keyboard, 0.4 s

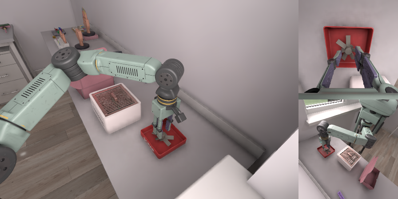R 61 476 389, -1 100 0, -83 -1 -56, 38. Camera 534, 1 64 77, 100 -2 0

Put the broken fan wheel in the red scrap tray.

> r80 z46
